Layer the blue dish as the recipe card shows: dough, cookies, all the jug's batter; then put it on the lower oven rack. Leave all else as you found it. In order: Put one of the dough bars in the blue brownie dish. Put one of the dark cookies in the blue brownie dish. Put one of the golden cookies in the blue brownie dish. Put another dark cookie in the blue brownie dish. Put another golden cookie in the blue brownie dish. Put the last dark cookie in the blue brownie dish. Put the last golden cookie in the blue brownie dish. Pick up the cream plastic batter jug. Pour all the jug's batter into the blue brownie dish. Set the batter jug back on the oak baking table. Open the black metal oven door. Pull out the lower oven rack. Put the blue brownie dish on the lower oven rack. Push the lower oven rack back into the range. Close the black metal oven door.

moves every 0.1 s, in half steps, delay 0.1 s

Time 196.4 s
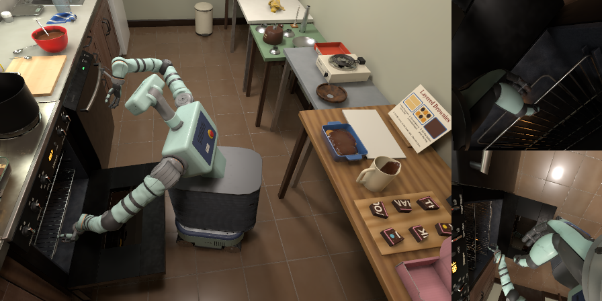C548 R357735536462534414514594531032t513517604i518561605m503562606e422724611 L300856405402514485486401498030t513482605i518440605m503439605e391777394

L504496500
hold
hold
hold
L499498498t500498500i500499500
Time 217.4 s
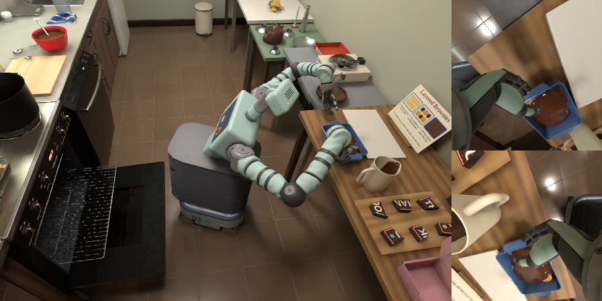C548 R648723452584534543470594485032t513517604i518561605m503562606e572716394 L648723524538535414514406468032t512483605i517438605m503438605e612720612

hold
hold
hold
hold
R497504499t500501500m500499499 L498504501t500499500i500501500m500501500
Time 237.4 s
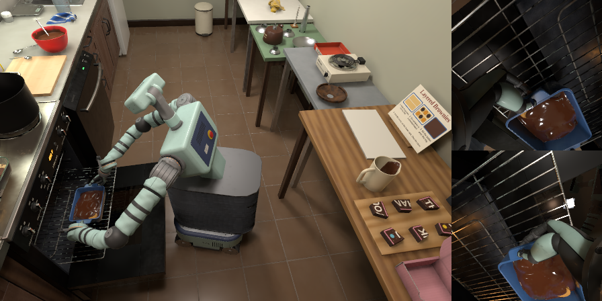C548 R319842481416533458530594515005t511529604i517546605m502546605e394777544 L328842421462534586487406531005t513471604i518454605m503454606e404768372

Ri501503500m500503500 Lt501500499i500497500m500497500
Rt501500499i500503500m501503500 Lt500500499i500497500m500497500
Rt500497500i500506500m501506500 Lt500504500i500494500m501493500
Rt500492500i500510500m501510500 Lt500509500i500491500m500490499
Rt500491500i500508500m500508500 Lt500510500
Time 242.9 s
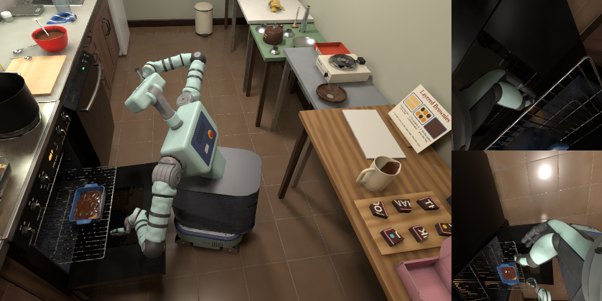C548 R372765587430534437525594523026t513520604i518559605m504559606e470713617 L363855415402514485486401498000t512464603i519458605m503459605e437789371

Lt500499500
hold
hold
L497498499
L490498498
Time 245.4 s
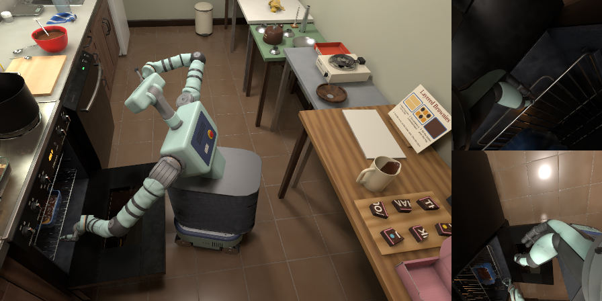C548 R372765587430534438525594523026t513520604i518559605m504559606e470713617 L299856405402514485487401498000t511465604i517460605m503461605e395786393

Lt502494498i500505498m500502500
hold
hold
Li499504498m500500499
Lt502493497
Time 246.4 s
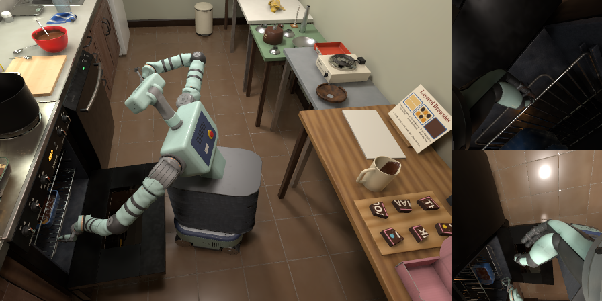C548 R372765587430534437525594523026t513520604i518559605m504559606e470713617 L298856404402514485486401498000t511465604i518459605m503461605e395785394

L539492504t502496499i500503499m501500500
L564486509t502506500i500493501m500491501
L583480512499500503500t501516501i501483501m499481501
L595476513500500504500t501519501i501482501m500480500
L601478512500500504500i500484499m500485499
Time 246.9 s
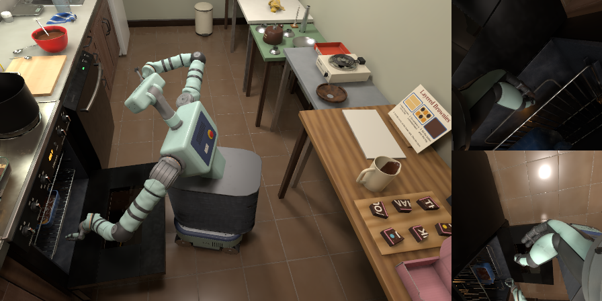C548 R372765587430534437525594523026t513520604i518559605m504559606e470713617 L314853407402513485487401499011t512473604i518450606m503448606e408785381

L604484508500500504500i499491499
L604492504499500507500e573510466
L605500497
L606506491498500505500
L608508490499500507500
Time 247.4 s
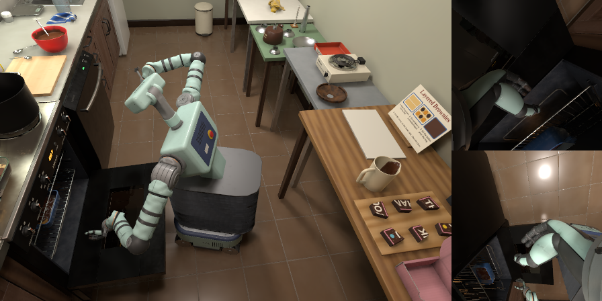C548 R372765587430534437525594523026t513520604i518559605m504559606e470713617 L343851408402509485491400499034t513484605i518437605m503437605e427786370

L606510491
L605510489500500504500
L605510489498500505500
L606508491498500505500
L606508491501500506500
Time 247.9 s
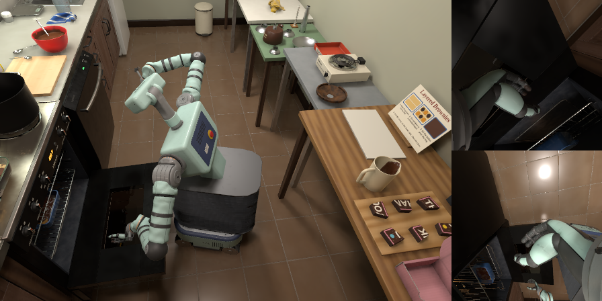C548 R372765587430534437525594523026t513520604i518559605m504559606e470713617 L372854405401505485495400500034t513484605i518437605m503437605e448784366

L605510489499500507500
L605510489
L605510489500500504500e557488501
L605510489500500504500e555488505
L604510490498500505500e557490509
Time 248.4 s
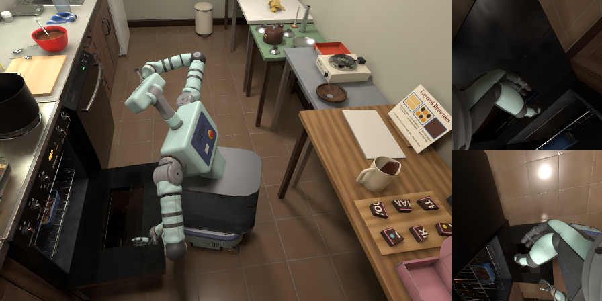C548 R372765587430534437525594523026t513520604i518559605m504559606e469713617 L402857403401500485500400500034t513484605i518437605m503437605e466781366

L604512490e554492512
L603516493500500504500e550498517
L598526498498498505500e548508527
L594538502498498505500
L585550507500500504500
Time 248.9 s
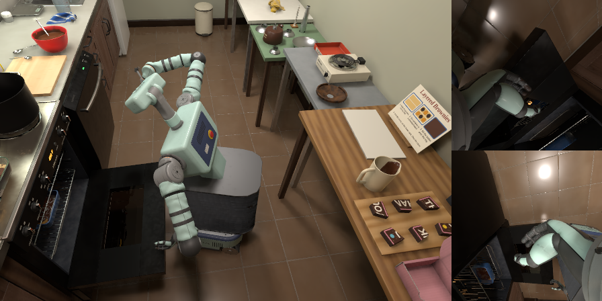C548 R372765587430534437525594523026t513520604i518559605m504559606e469713617 L430863401401495484505400501034t513484605i518437605m503437605e481782372

L577562509499500503500
L558572508499500503500
L534584505499500503500
L516594501499500503500
L504596498499498503500
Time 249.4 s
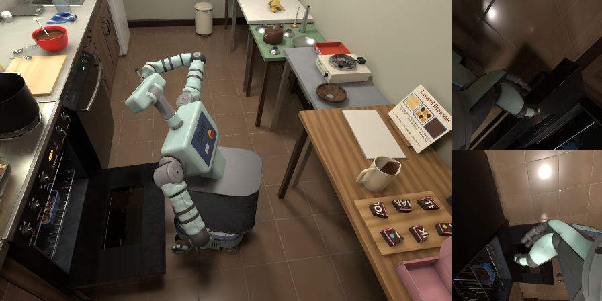C548 R372765587430534437525594523026t513520604i518559605m504559606e469713617 L446883403402490485510401501034t513484605i518437605m503437605e483798391

L491584496
L479566495499498498500
L468544495
L458522493499498498500
L453510493
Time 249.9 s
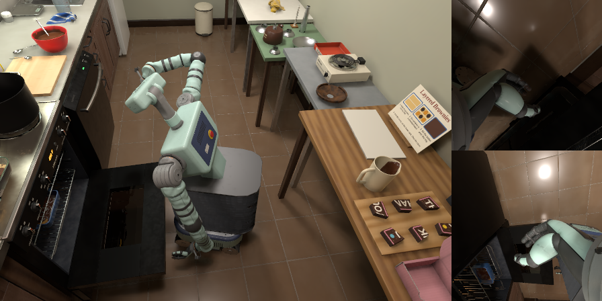C548 R372765587430534437525594523026t513520604i518559605m504559606e469713617 L440901403402488485512401502034t513484605i518437605m503437605e471812411

L453506493
L461506496
L473502496
L485500497
hold
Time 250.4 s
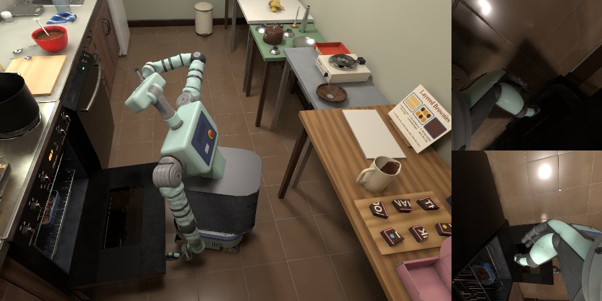C548 R372765587430534437525594523026t513520604i518559605m504559606e469713617 L430903402402489485511401502034t513484605i518437605m503437605e467812408

hold
hold
L493496499t500496499i500501500
L480496497t500491499i500504500m501502500
L468494495t500497499i500501500m501500500
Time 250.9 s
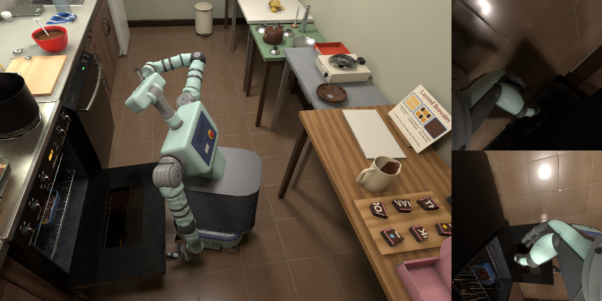C548 R372765587430534437525594523026t513520604i518559605m504559606e469713617 L428903402402489485511401502032t513482604i518438605m503437605e466812407

L460490492t501493499i500504500m500502500
L462482493499500503500t500504500i500499500
L469470496500500504500
L480452497500500504500i500499500
L492436498499502507500
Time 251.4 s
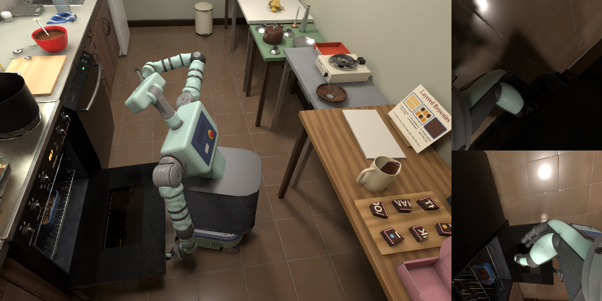C548 R372765587430534437525594523026t513520604i518559605m504559606e469713617 L419898400402487484512401502028t513480604i518439605m503439605e467807395

L492416498498502510500
L492404498498500510500t500504501e523448433
L487396498498500513500t500508501
L485394497498502513500t501511502
L480394497498502513500t501515502
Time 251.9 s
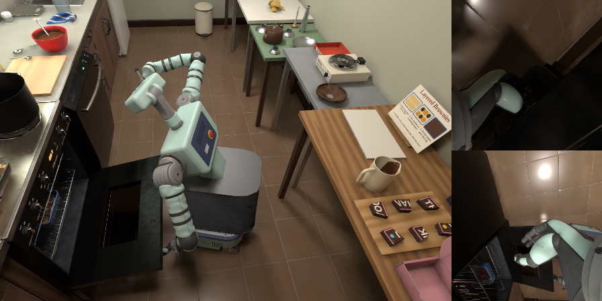C548 R372765587430534437525594523026t513520604i518559605m504559606e469713617 L416874400404478484521402504020t512472603i518440605m503440605e474793379

L476394497499502514500t501517502
L469396496499500514500t501520502
L463396495499500514500t500524503
L459398495499502514500t500527503e487454462
L453400493498500517500t500530503e480460466
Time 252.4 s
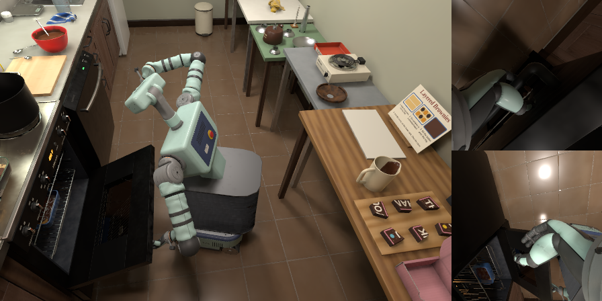C548 R372765587430534438525594523026t513520604i518559605m504559606e469713617 L408846398407468485532405505017t514470602i518440605m503440605e474779368

L449402493496500518500t499532502
L443404491497500520500t499534502
L439408492497500520500t498533501
L434412492497500520500t498529500
L428414488496500518500t497524499
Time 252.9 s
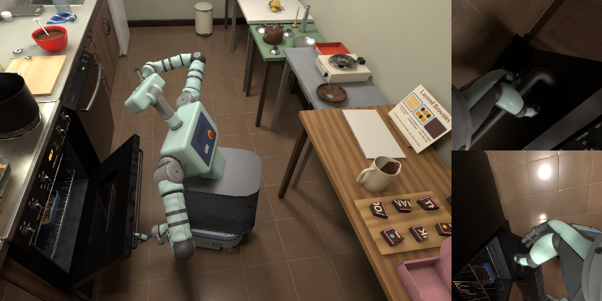C548 R372764587430534438525594523026t513520604i518559605m504559606e470714617 L394821396413453486546412507035t514487604i518440605m503440605e469771361

L424418488497500515500t498517499
L420422490499500512500t498509499e447476481
L418426487499500507500t498501500
L411428486498500505500t500498500i500502500
L408434485t501482502i500513498m500505499
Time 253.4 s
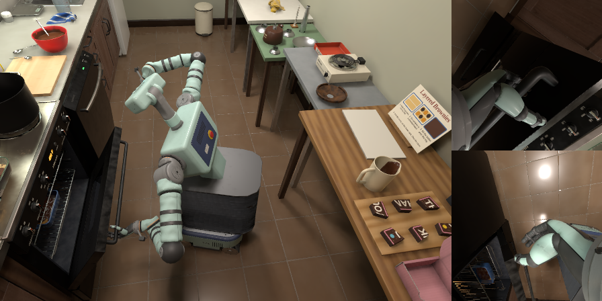C548 R372765587430534438525594523026t513520604i518559605m504559606e469713617 L374801393418444487556417509053t512503604i517436605m503440605e457764356

L406438484501500502500t502466498i499522494m501509497
L404442485502500499500t503461494i499522492m501511496e433472493
L403450484502500495500t503469490i500513495e427466495
L402456482502500490500t499507500i501483505m499487506
L410462484502498487500t499515503m499482507
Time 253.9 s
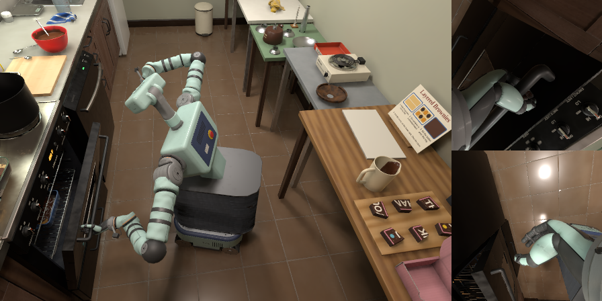C548 R372765587430534438525594523026t513520604i518559605m504559606e469714617 L349788390417446488553416508000t514466601i517459599m504453599e440754354

L422470485502498487500m499480507
L436480486503498489500i500489503m499484505
L448486487502498490500i500491502m499487503
L455490488502500492500i500493501m499489502
L459492488502500492500
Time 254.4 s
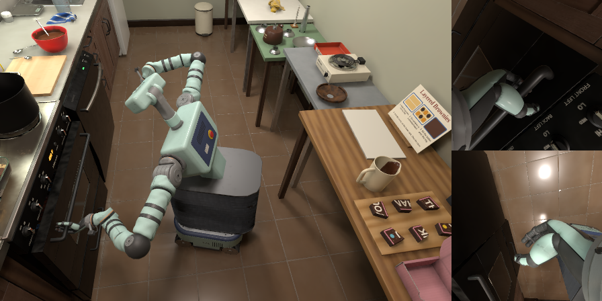C548 R372765587430534438525594523026t513520604i518559605m504559606e469714617 L331782387411455487544410508031t513482604i518439606m503437606e429748356

L469494489i500499500
L483492493503498496500i500503499m501504499
L491492496m501505500
Li500503500m501505500
L498496496500500500500m500503500
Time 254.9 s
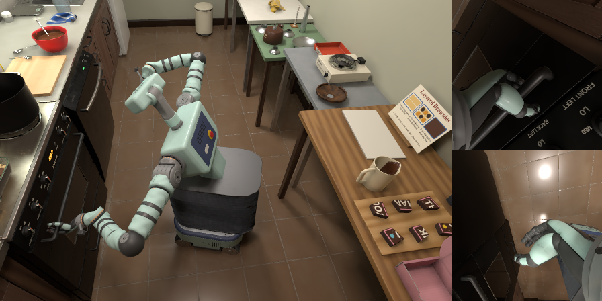C548 R372765587430534438525594523026t513520604i518559605m504559606e470714617 L325781386410460486540409506031t513482604i518439605m503437605e426747356

Lm500502500
hold
Lt500503500i500495500m500497500
L505500497t500506500i500491500m500494500
L513504500i500490500m500494500
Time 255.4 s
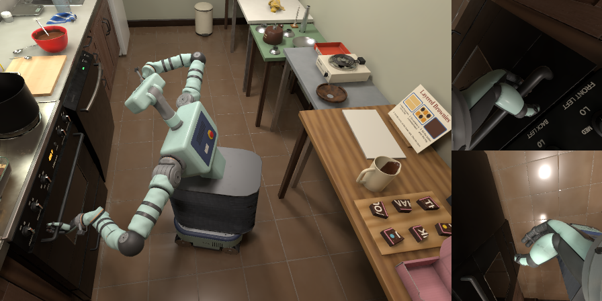C548 R372765587430534437525594523026t513520604i518559605m504559606e470713617 L325781386410460486540408506031t513483604i518440605m503438605e427747356

L526510502i500491500
L536512504i500498500
L545514503i500502500
L550518505
L556520507
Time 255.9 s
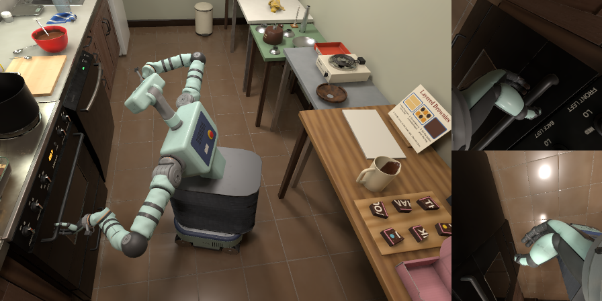C548 R372765587430534437525594523026t513520604i518559605m504559606e470713617 L334786387409460486540408506042t513488604i518432605m503433605e432748355

L559522509
L561520508e528512497
L558516508e526508498
L546510505
L533504503
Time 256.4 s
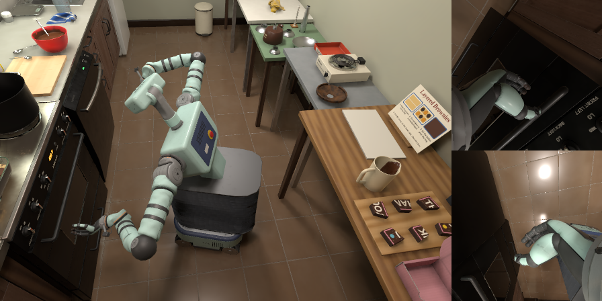C548 R372765587430534437525594523026t513520604i518559605m504559606e470713617 L349792390410460486540408506042t513488604i518433605m503433605e440749354

L517500502
hold
hold
hold
hold
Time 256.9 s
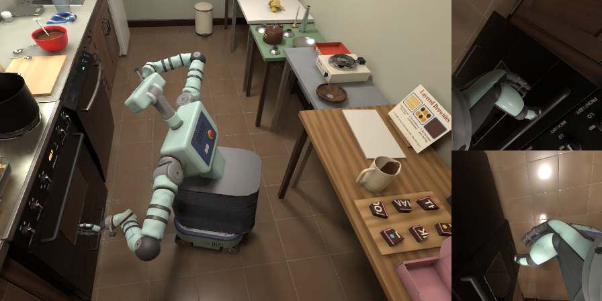C548 R372765587430534437525594523026t513520604i518559605m504559606e469713617 L352792390410460486540409506042t513488604i518433605m503433605e441750354

hold
hold
hold
hold
hold
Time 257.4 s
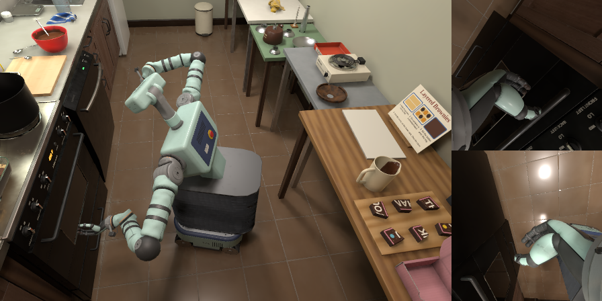C548 R372765587430534437525594523026t513520604i518559605m504559606e469713617 L352792390410460486540409506042t513488604i518433605m503433605e441750354

hold
hold
hold
hold
hold
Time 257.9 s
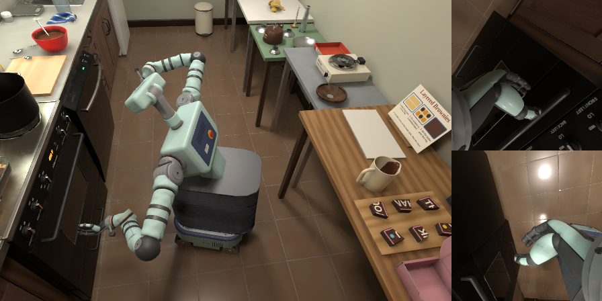C548 R372765587430534437525594523026t513520604i518559605m504559606e470713617 L352792390410460486540409506042t513488604i518433605m503433605e441750354

hold
hold
hold
hold
hold
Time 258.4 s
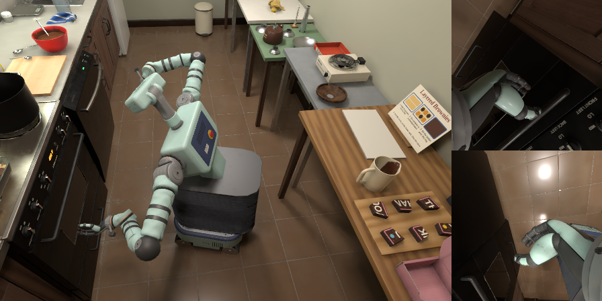C548 R372765587430534437525594523026t513520604i518559605m504559606e470713617 L352792390410460486540409506042t513488604i518433605m503433605e441750354

done
